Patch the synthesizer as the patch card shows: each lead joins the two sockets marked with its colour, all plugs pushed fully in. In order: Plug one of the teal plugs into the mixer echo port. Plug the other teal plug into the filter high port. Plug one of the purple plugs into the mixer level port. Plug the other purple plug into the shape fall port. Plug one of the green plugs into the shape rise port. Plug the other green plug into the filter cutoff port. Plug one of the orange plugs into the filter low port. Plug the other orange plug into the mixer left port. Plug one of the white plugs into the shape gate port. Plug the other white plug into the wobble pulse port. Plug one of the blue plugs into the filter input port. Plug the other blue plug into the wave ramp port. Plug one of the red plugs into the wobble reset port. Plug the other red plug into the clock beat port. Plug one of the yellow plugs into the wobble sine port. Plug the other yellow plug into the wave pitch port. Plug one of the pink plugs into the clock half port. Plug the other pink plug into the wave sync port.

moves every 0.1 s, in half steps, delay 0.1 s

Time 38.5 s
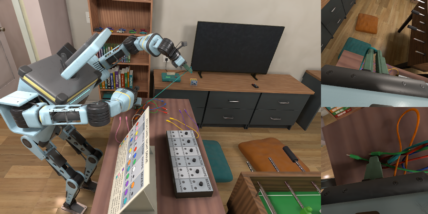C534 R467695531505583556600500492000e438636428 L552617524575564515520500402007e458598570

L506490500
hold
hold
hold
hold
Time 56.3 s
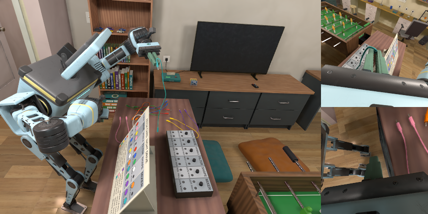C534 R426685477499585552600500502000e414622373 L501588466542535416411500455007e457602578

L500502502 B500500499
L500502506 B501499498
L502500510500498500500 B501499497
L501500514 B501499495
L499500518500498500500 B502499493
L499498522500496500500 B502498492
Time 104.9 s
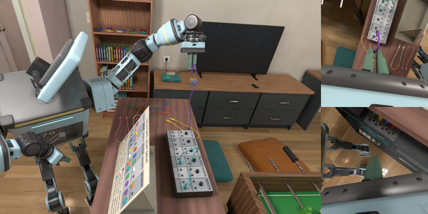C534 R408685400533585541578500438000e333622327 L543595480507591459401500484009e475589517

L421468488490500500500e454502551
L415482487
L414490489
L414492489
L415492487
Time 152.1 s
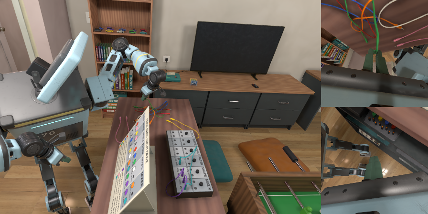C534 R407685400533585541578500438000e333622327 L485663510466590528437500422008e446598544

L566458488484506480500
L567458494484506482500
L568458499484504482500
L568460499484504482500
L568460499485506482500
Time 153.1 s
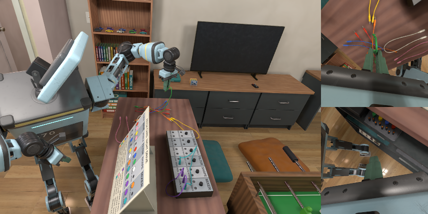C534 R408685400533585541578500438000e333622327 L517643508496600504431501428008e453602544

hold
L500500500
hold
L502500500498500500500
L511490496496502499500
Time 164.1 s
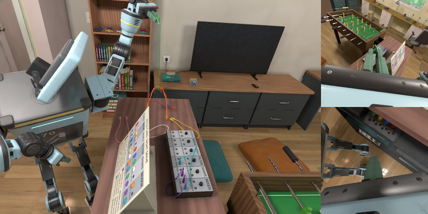C534 R408685400533585541578500438000e333622327 L498551521557536426421500439008e444603548

L499498496
L499498496
L498498498
hold
hold
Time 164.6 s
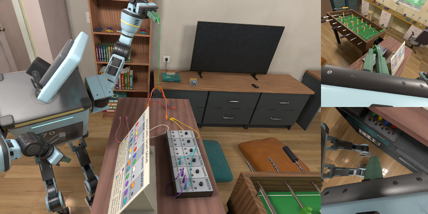C534 R408685400533585541578500438000e333622327 L498550521557536426421500439008e444603548

L500500498
hold
hold
hold
L495512497498504500500
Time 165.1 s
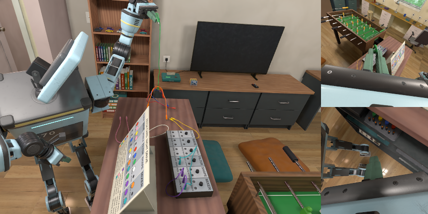C534 R408685400533585541578500438000e333622327 L498550521557536426421500439008e445603548

L489528493498506500500
L483544492498510498500
L478556489497512497500
L474562486496514499500e515576524
L471564485496514499500
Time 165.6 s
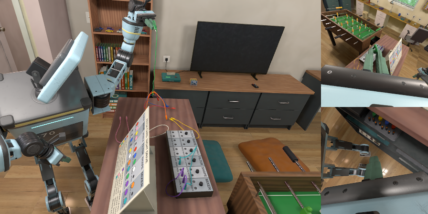C534 R407685400533585541578500438000e333622327 L494561518552533421416500445008e447616553

L471566485497514497500
L472568486498516498500
L475568484498516500500
L477568485498514502500e519572498
L481568484502510502500
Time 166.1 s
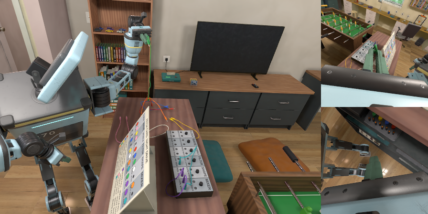C534 R408685400533585541578500438000e333622327 L486579514541529413409500458008e454638555

L487570483508508502500
Re500500500 L498572481511504505500e497548497
Re500498500 L508574481515502507500e470540508
L514572483519498508500e465526509
L520570482523494509500
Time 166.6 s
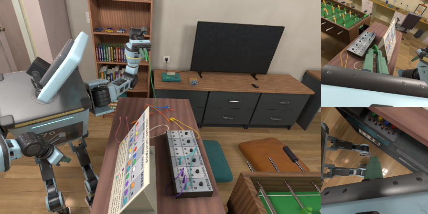C534 R408685400533585541578500438000e333622327 L485599509535538415407500462008e454654555

L527570481524492512500
L529568482524492512500
L528568484524492512500
L528568484524492512500
L529566482524492512500
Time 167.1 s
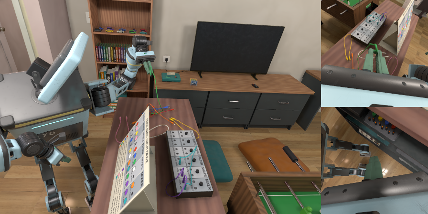C534 R407685400533585541578500438000e333622327 L492619504535560428410500455008e450658556

L527564481524492513500
L524560485522492513500
L521554486520492511500
L517542489515494507500
L512528492511496507500
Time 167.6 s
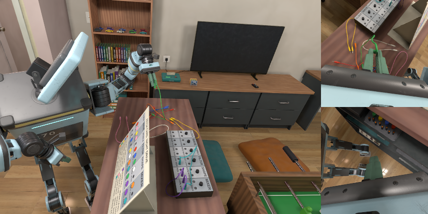C534 R407685400533585541578500438000e333622327 L499635499532577445414500449008e448658556

L507514497
hold
L500500500
hold
hold
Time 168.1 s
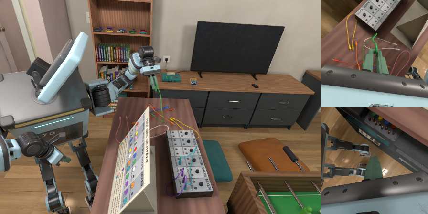C534 R407685400533585541578500438000e333622327 L501638498531580448415500448008e448657557

hold
L500500502
L501500504
hold
hold
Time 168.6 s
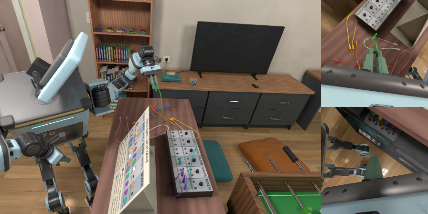C534 R407685400533585541578500438000e333622327 L501638499531580448415500448008e447657557

hold
hold
hold
hold
hold
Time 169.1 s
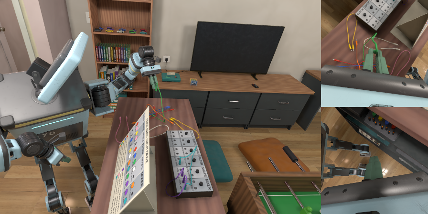C534 R407685400533585541578500438000e333622327 L501638499531580448415500448008e447657557

hold
hold
L508494493500496500500e513496497
L517488487500494498500
L527480479500490498500
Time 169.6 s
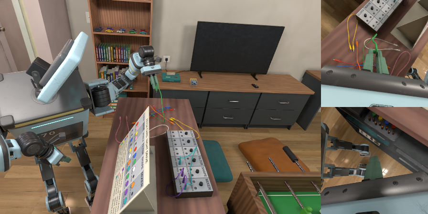C534 R407685400533585541578500438000e333622327 L502637498533579449416500446008e449657556

L534472475498486500500
L539468472498484498500e519450498
L541468470498484498500e515448499
L541468470498484498500
L543466471497482497500
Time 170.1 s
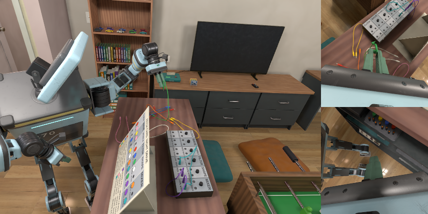C534 R407685400533585541578500438000e333622327 L513629490541579454425501434008e457643555

L543468471497482497500
L541466472498484498500
L537462473498486498500
L535458473498488498500
L530454476497490497500
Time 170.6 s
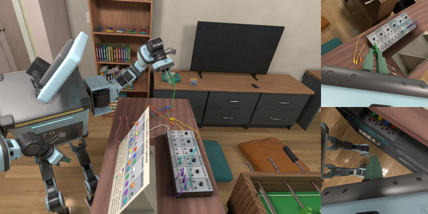C534 R407685400533585541578500438000e333622327 L523620483548577458434500425008e466635550

L521448480497494495500e521460480
L512442484497498495500e510454484
L502440490497502495500e501456488
L497442493497506495500e489454493
L490440498495508495500
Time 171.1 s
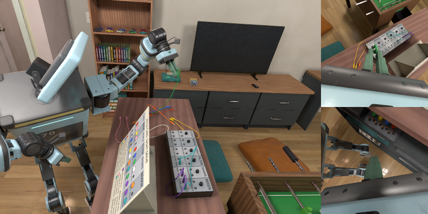C534 R407686400533585541578500438000e333622327 L527605478551575458436500423008e472624544

L486440499495510495500
L486442499497512495500
L488446499497510495500
L488452499497508497500
L490462500497508497500
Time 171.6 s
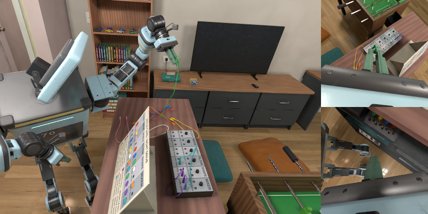C534 R407685400533585541578500438000e333622327 L523588478550571450429500430008e470612541

L494474501
L498488500498502498500
hold
L500500500
hold
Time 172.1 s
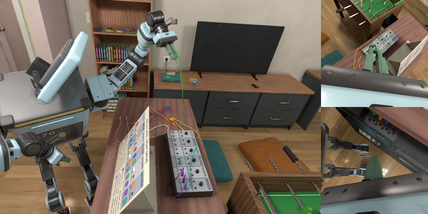C534 R407685400533585541578500438000e333622327 L522584478550570448427501432008e469611541

hold
hold
hold
hold
hold
